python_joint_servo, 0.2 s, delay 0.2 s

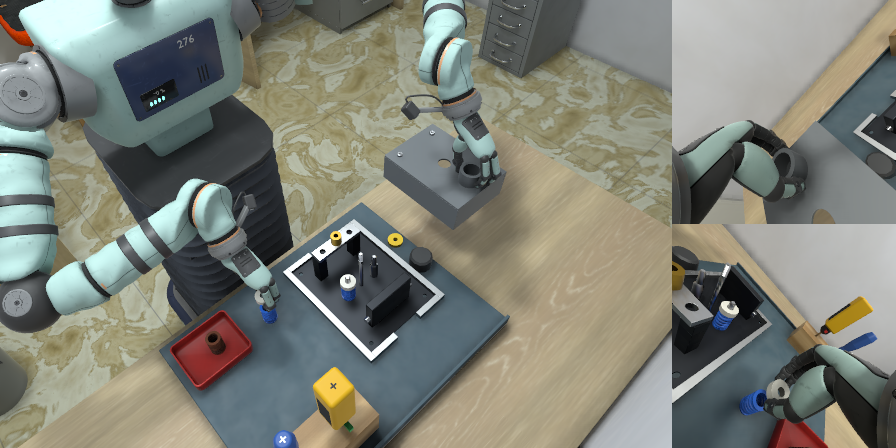R joints 49 41 -61 126 59 -116 119, 419 -92 101, 0 0 -100, 100 -1 0, 22, tips 13 21 104, 18 55 105, 3 56 105. L joints 78 79 -73 109 83 -69 76, 544 290 224, -2 0 -100, -100 0 2, 32, tips 12 -17 104, 17 -61 105, 3 -62 105. Torso joints 251. Base. Camera 864 -262 877, -49 37 -79, 66 75 -5
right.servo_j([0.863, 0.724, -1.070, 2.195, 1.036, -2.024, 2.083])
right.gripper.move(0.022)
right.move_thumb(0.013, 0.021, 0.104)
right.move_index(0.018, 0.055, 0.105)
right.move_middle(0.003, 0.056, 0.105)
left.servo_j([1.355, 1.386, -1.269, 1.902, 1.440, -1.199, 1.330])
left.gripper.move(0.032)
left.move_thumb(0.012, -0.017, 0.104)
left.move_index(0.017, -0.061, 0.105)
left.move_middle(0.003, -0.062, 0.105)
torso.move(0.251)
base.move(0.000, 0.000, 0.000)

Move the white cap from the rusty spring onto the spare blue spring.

right.servo_j([0.856, 0.715, -1.110, 2.157, 0.990, -1.983, 2.068])
right.gripper.move(0.008)
right.move_thumb(0.014, 0.031, 0.102)
right.move_index(0.017, 0.049, 0.103)
right.move_middle(0.004, 0.053, 0.104)
left.servo_j([1.357, 1.385, -1.270, 1.899, 1.447, -1.202, 1.327])
left.gripper.move(0.017)
left.move_thumb(0.016, -0.047, 0.093)
left.move_index(0.017, -0.041, 0.099)
left.move_middle(0.003, -0.052, 0.102)
